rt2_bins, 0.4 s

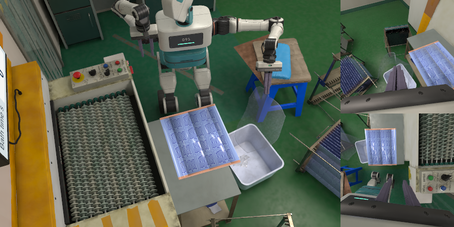R 377 -227 1157, 0 0 -100, 0 -100 0, 39. L 531 394 911, 57 -9 -82, -9 -99 4, 2. Camera 1590 -163 2361, -56 1 -83, 10 99 -6

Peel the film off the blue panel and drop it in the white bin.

0 128 128 128 128 128 128 178 126 128 52 124 139 133 255
